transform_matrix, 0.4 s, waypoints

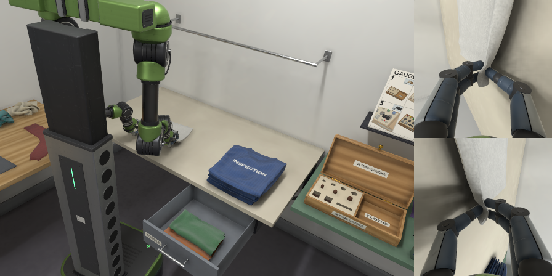R 472 -120 847, 82 1 -57, 57 -1 82, 2, tips 0 -8 143, 12 10 145, -12 10 145. L 473 121 847, 82 0 -57, -57 1 -82, 1, tips 0 12 143, 12 -7 145, -12 -6 146. Base. Camera -904 -853 1854, 79 30 -53, 41 -91 8
right matrix: 0.001 0.568 0.823 0.472 1.000 -0.012 0.007 -0.120 0.014 0.823 -0.568 0.847; gripper: 0.002; thumb: 0.000 -0.008 0.143; index: 0.012 0.010 0.145; middle: -0.012 0.010 0.145
left matrix: -0.001 -0.573 0.820 0.473 -1.000 0.006 0.003 0.121 -0.007 -0.820 -0.573 0.847; gripper: 0.001; thumb: 0.000 0.012 0.143; index: 0.012 -0.007 0.145; middle: -0.012 -0.006 0.146
base: 0.000 0.000 0.000

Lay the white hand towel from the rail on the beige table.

right matrix: -0.004 0.574 0.819 0.411 1.000 -0.007 0.010 -0.120 0.012 0.819 -0.574 0.837; gripper: 0.000; thumb: 0.000 0.003 0.138; index: 0.012 -0.001 0.141; middle: -0.012 0.001 0.141
left matrix: -0.002 -0.572 0.820 0.412 -1.000 0.006 0.002 0.120 -0.006 -0.820 -0.572 0.836; gripper: 0.000; thumb: 0.000 0.001 0.138; index: 0.012 0.003 0.141; middle: -0.012 0.005 0.141
